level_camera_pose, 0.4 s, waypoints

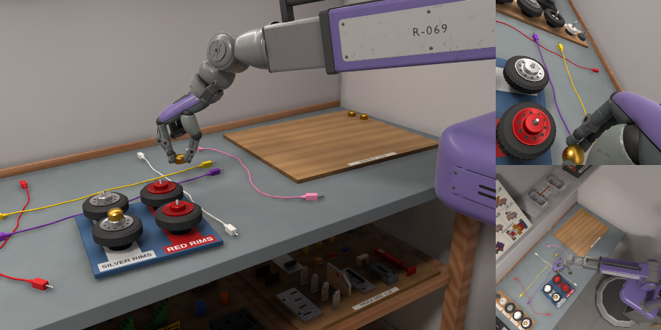R -148 347 928, 1 100 1, -97 0 23, 16, tips 15 31 122, 23 61 123, 6 63 122, -8 28 64, -17 31 56. Base. Camera 447, -1 37 93, 100 3 0
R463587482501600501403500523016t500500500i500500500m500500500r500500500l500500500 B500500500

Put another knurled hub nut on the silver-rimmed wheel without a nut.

R442586466500600500400500494001t501512496i499494498m500493497r500500499l501500501
